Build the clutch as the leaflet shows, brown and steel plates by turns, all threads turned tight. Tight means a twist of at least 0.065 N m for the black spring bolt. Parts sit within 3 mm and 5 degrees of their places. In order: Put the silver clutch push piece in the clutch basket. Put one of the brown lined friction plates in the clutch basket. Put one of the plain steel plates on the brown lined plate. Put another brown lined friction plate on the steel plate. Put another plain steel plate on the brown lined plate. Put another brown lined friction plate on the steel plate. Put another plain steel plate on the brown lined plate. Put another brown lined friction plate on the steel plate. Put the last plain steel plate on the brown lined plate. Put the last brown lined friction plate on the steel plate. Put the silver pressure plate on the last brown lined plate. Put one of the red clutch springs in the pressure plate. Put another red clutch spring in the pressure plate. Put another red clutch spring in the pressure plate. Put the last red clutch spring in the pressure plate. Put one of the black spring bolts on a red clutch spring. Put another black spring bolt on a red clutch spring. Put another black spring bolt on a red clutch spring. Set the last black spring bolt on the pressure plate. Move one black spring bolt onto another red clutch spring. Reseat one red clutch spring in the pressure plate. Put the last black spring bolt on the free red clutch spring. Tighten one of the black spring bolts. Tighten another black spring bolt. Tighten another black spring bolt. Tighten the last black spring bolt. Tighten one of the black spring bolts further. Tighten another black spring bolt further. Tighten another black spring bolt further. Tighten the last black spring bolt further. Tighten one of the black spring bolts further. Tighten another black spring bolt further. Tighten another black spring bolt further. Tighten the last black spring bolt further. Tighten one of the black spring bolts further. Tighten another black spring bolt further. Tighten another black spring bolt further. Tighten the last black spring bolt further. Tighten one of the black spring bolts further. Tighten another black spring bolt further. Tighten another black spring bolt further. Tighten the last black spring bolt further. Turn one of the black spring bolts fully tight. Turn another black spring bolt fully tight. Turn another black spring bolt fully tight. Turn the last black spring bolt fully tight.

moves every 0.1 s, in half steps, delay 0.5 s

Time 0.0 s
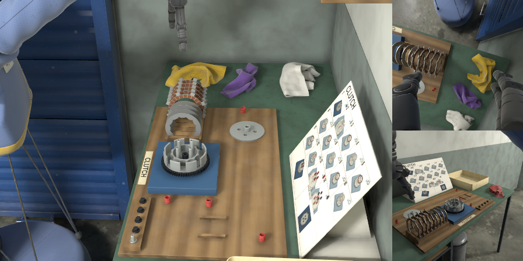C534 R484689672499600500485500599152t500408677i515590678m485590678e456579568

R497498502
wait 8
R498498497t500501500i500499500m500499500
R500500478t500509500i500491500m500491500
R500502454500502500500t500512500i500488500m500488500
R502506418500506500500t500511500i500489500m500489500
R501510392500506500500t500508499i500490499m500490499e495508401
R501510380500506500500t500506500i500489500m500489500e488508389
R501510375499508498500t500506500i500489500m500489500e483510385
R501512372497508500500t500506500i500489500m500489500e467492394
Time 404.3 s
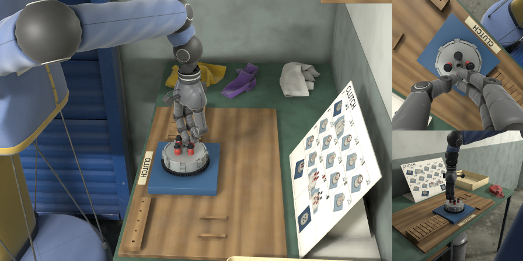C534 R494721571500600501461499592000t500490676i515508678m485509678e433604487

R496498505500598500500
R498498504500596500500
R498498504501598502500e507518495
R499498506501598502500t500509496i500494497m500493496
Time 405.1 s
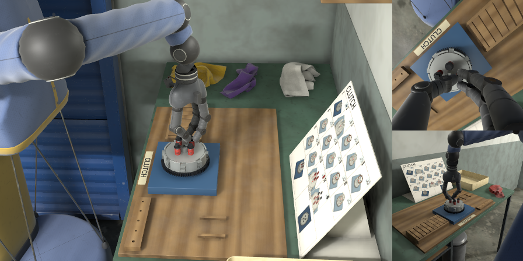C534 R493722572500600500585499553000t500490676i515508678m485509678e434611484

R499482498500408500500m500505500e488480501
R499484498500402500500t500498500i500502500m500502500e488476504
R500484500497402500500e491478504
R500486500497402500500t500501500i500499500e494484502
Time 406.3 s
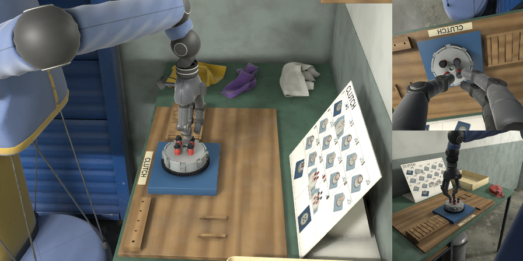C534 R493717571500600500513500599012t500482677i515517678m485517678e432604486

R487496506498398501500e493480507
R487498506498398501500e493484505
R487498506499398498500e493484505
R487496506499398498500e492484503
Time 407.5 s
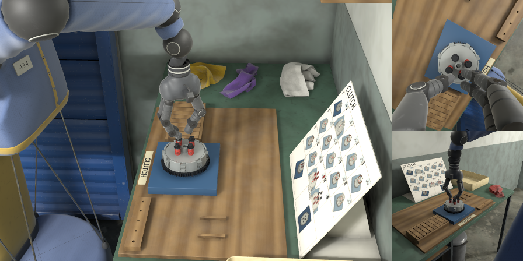C534 R487717573500600500412500452012t500482677i515517678m485517678e427591491

R494504502499398498500e497490507
R494508502500398500500
R495512503498398501500t500503500i500497500m500496500e501492509
R496512501498398501500t500505500i500495500m500494500e500490510
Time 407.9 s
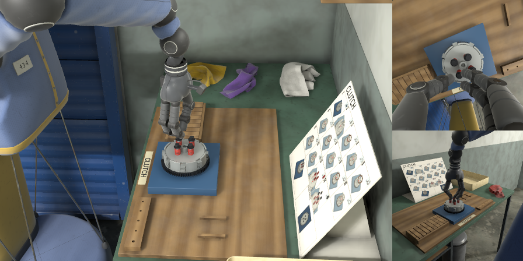C534 R485717574500600500467500405012t500482677i515517678m485517678e426587493

R497510500499398498500t500505500i500495500e497488509
R496506501500420500500t500505500i500495500m500494500
R496502501500460500500t500505500i500495500m500494500
Rt500501500i500498500m500498500
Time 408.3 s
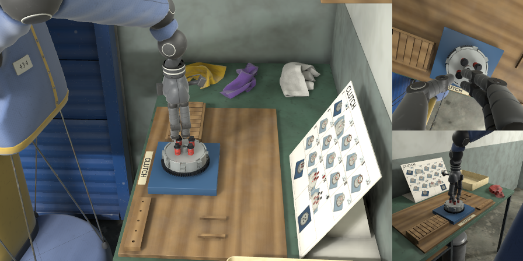C534 R484720574500600500540500408011t500482677i515516678m485517678e426585495

R500498503t500504498i500497499m500497498
Rt500508496i500495497m500494497
Rt500511494i500492496m500492496
R500498503500506500500
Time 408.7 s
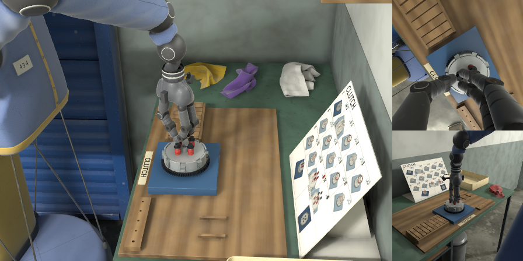C534 R484721574500600500581500442000t500488677i515511678m485510679e425583497

R501496504500540500500t500511495i500493497m500492497
R501494504500578500500t500509496i500494497m500493497e505516489
R503494505500598500500t500508497i500495498m500494498
R502494503500604500500t500509496i500494497m500493497
R502494503502604499500t500511496i500493497m500492497e506522484
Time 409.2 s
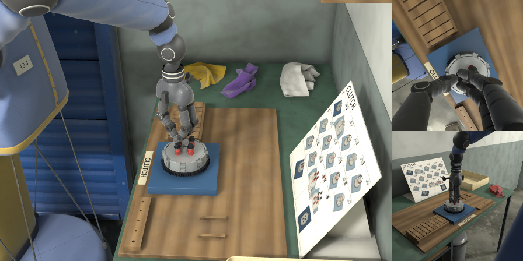C534 R484722574500600500581500442000t500489676i515508677m485508678e425583497

R504494502502604499500
R503494500500602500500
R503494500500602500500e505522487
R502494499500602500500
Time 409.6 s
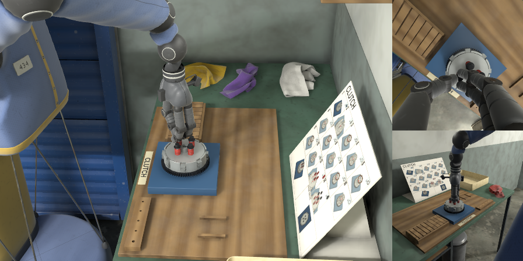C534 R484721574499600500540500408000t500489676i515509677m485508678e427587495

R502494499499602498500e502520486
R500494497499600498500
R500494497500602500500e501520484
R499494498500602500500
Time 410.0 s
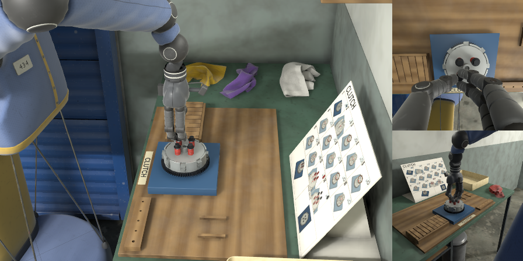C534 R485721574499600500467500406000t500490676i515509678m485508678e428591492

R498494497500602500500e501518487
R498494497500602500500
R496494498500602500500e501518487
R496496498500602500500
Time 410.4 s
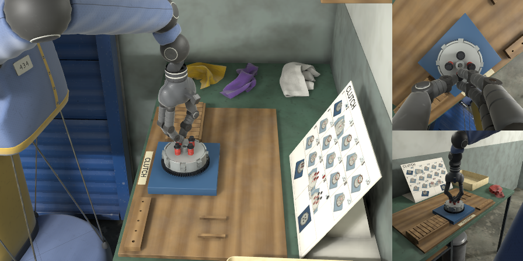C534 R486721574500600500413500451000t500490676i515509678m485508678e429595490

R494496499500602500500e502518489
R494496499500602500500
R494496502500600500500e501516492
R494496502500598500500
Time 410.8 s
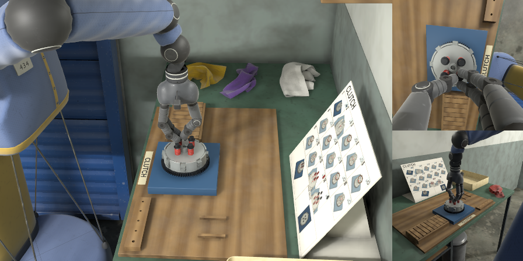C534 R486721573500600501403500523000t500490676i515509678m485508678e429599487

R494496502500598500500
R495496503501596502500e503518491
R495496503501598502500
R495496503500598500500e504514495
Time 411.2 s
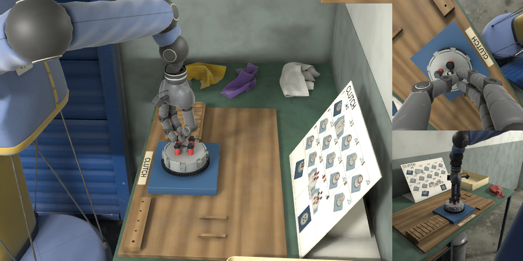C534 R486721572500600501443500582000t500490676i515509678m485508678e429602485

R495494506500598500500
R496496505500598500500e504514495
R497496507500598500500
R497494507500598500500t500510495e504514495
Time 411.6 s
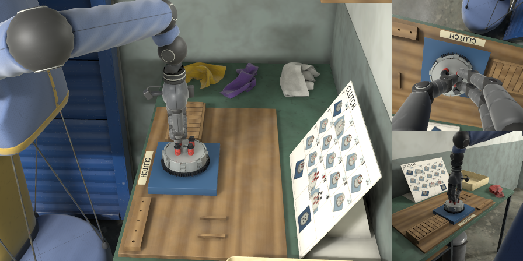C534 R485722572500600501510499600000t500490676i515509678m485508678e430605483

R497494507500598500500t500507496i500495497m500495497
R499496506502598499500t500500499i500501499m500502499e501512494
R499492506502568499500t500493500i500506500m500507500
R500486503500498500500t500493501i500508501m500509501
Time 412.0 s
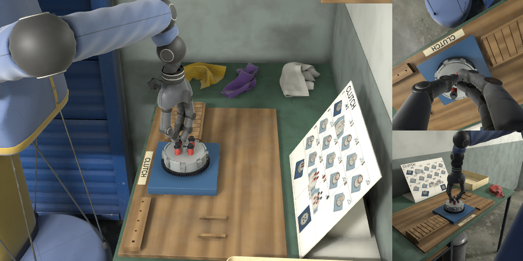C534 R484722572500600500572500569000t500490676i515509678m485508678e431608482

R500482500500434500500t500493501i500507501m500508501
R499482498500406500500t500497500i500504500m500504500e489486498
R499484498500402500500t500499500i500501500m500501500e488482501
R502484499498402501500e490482500
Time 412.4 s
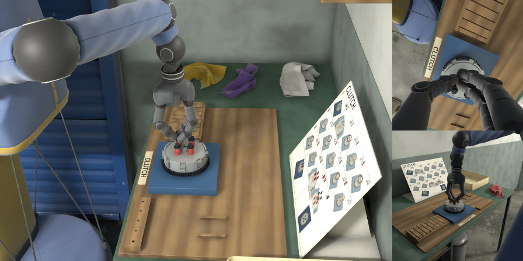C534 R484722573500600500600500508000t500489676i515509677m485509677e432610482

R502490499497402500500e493488500
R500494497497402500500e493488500
R500496497500402500500
R502496496500404500500e492490499
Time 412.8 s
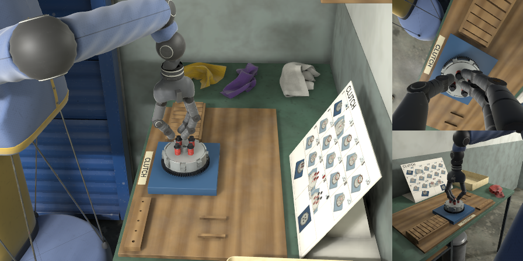C534 R484719573500600500587500550013t500482677i515517678m485517678e430606482

R503498493500402500500
R503496493497402500500e493488500
R501496494497402500500
R501496494499402498500e491488501
